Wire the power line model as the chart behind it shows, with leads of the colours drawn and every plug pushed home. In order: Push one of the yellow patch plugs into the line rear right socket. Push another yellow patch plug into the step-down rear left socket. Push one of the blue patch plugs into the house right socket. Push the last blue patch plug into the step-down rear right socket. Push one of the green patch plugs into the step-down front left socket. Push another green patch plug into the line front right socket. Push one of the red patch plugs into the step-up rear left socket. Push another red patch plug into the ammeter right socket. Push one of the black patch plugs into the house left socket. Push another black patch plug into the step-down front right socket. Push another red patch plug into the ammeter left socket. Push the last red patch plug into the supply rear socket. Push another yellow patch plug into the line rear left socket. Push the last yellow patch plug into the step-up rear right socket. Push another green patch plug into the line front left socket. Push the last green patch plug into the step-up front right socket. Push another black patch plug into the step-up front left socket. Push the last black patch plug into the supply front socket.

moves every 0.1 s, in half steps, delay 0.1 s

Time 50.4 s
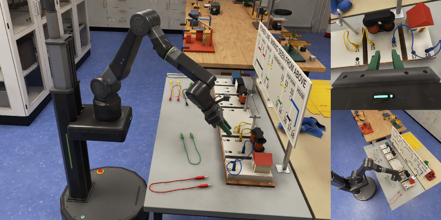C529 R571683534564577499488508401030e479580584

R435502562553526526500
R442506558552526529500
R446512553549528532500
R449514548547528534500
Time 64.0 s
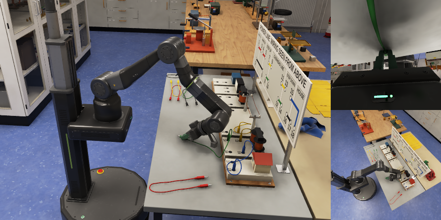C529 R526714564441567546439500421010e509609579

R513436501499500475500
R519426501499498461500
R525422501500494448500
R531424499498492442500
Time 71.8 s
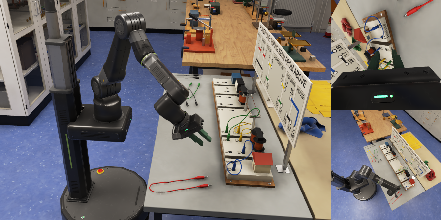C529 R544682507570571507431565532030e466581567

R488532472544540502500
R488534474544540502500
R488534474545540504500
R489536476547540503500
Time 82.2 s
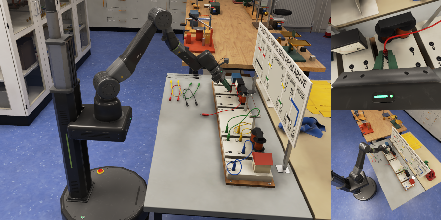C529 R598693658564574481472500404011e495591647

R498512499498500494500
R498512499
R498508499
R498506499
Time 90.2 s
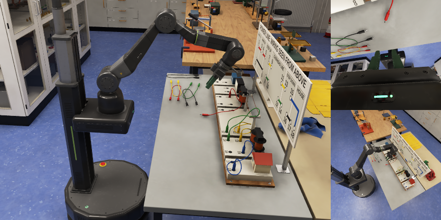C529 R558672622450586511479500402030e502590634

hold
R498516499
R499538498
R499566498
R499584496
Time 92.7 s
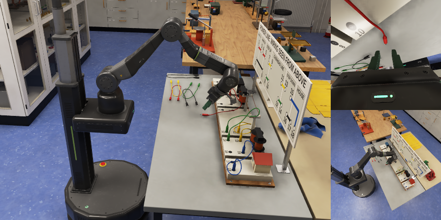C529 R558702620458586529443500418030e510599626

hold
R498524499
R498546499
R498552499
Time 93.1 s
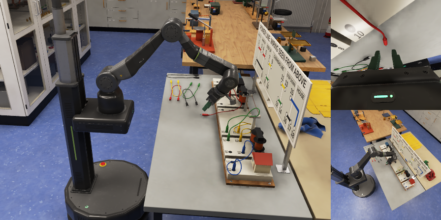C529 R558705619458586529443500418030e510599626

R498542501
R498530501
R498520501
hold
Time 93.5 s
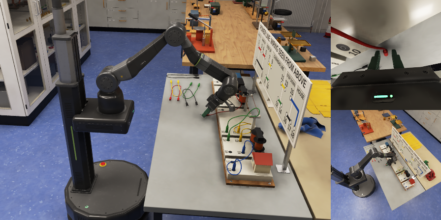C529 R558714619458586529443500418030e514605626

R498502501
R498500501500498500470
hold
R498498501500500500500
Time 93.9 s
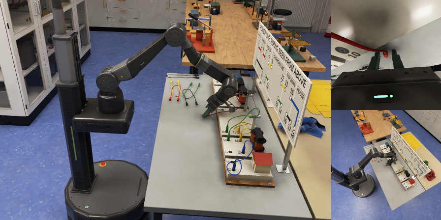C529 R558714619457586529444500417030e515605626

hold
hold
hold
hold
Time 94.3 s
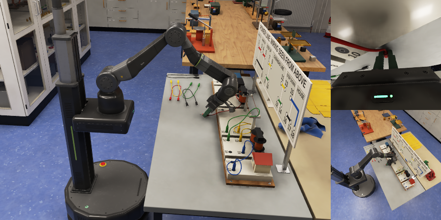C529 R558714619458586529443500418011e515605626

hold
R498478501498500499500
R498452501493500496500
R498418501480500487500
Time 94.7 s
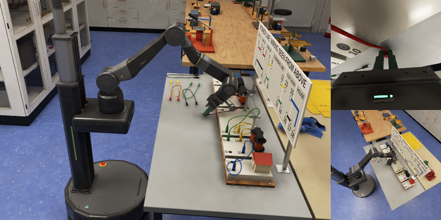C529 R558710619459587527443499418011e512602627

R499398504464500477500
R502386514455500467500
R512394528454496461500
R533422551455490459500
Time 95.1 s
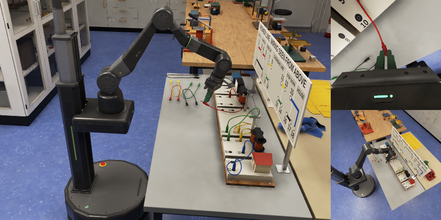C529 R559688622479598500442487419000e493583637

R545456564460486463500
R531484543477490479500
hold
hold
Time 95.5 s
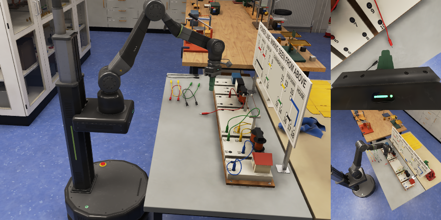C529 R566682631496598480445482419000e487579645

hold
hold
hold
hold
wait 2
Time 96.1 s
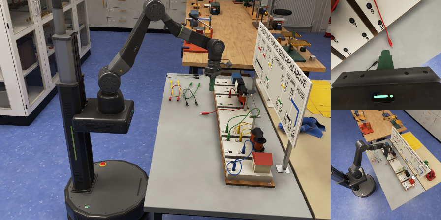C529 R566682631496598481445482418000e487579645

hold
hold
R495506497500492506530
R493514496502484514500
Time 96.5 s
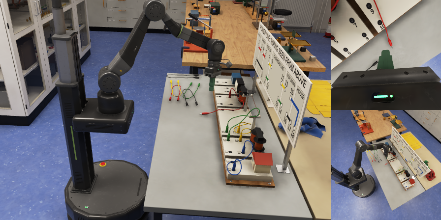C529 R566682631496598481446482418000e487579645

R490522493504474522500
R487528489506466529500
R484536488510460535500
R484540488512458536500
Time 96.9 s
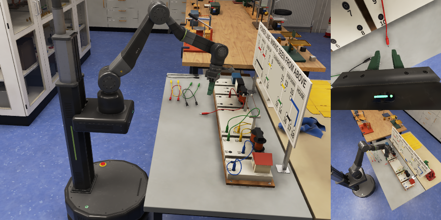C529 R563688629482597482468477408030e493583645

R484540488517458537500
R484540486519458538500
R484538488523462535500
R487534489521466529500
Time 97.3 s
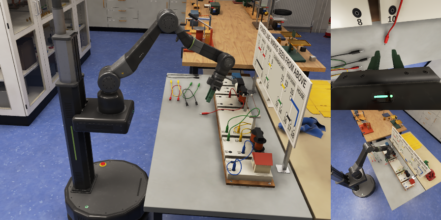C529 R560697626461591485504486401030e504592643

R489524491519474522500
R492516494513482515500
R495508495507492509500
hold
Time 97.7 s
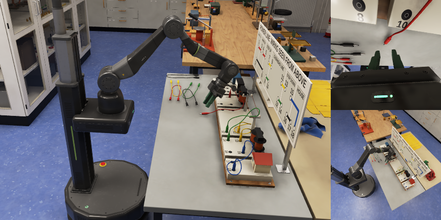C529 R559702625450586489522500402030e511600642

hold
R498498501
hold
R498498499500508500500
R497498497499518498500
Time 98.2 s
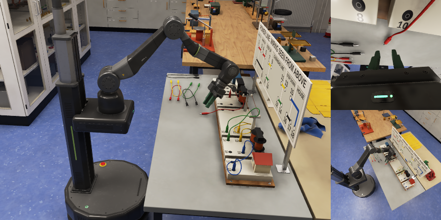C529 R559702625450586489521500402030e511600642

R496500495501530498500
R496500495501540498500
R496500495500544500500
R496498495500544500500
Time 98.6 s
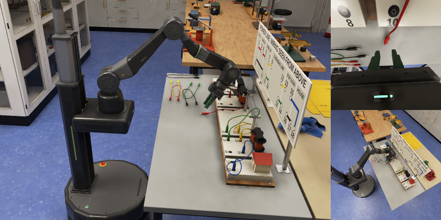C529 R558702624450586502497500400030e511600638

R497498497501536502500
R497498497501526502500
hold
R498498501500504500500
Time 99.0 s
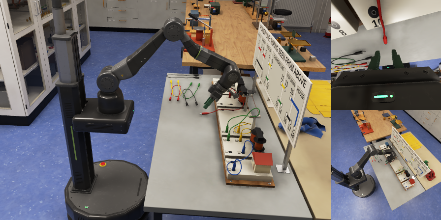C529 R558702623450586513474500404030e512600633

hold
hold
R498522499
R498546499500498500500
R498552499
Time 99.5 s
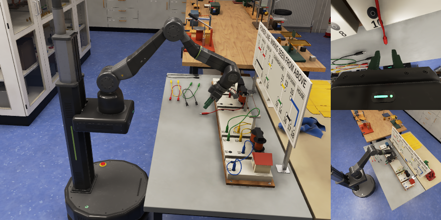C529 R558705623450586514473500404030e513603633

R498542501499498498500
R498530501
R498520501
hold
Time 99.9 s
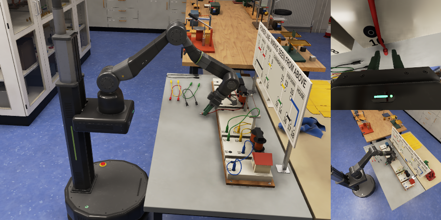C529 R558714623450586513475500403030e516606633

hold
R498498501500500500470
hold
hold
hold
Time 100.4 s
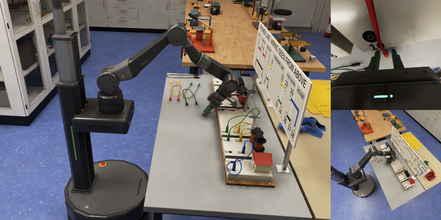C529 R558714623450586513475500403030e516606633

hold
hold
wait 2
R498478499499500498500
R498454499495500495500
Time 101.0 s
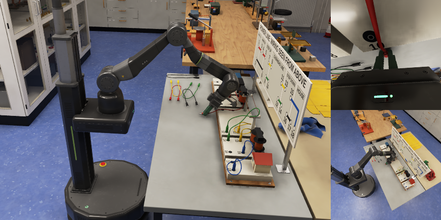C529 R558714623450586513475500403010e516606633

R498424501483502484500
R497402503471504473500
R501388510465504464500
R510394522461502457500
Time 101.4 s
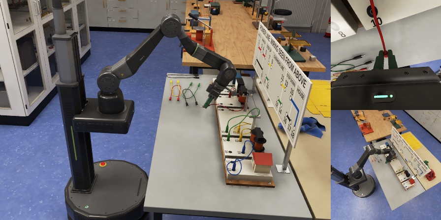C529 R558700623460592503473492404010e506594636

R533422549462498453500
R554452572463494452500
R565474583469490449500
R567484589474488445500
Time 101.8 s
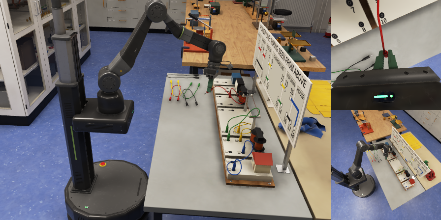C529 R564683632492597476468475409010e489581647

R568488593484488442500
R573492596491486440500
R578494598502484441500
R582498604511482443500
